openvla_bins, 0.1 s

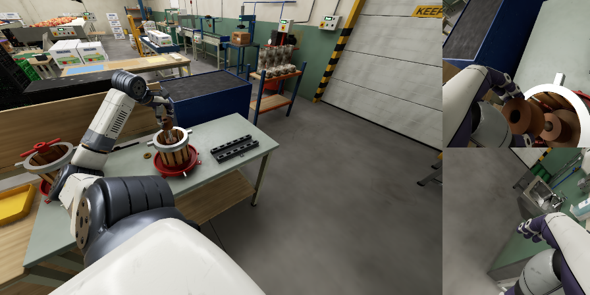R 612 156 -22, 0 74 68, 76 -44 48, 96, tips 15 -12 123, 21 106 124, 4 106 125, -13 107 122, -28 104 102. L -241 -117 679, 0 73 68, -24 66 -71, 43, tips 15 -14 124, 24 -71 125, 6 -72 125, -10 -42 56, -22 -42 51. Head 50 43. Camera 648, 0 -74 -68

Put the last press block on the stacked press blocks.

128 128 128 128 128 128 255 128 128 128 128 128 128 128 128 128 128 128 128 128 128 128 128 132 132 128 127 129 76 128 128 128 128 128 128 128 128 128 128 128 128 128 128 128 128 128
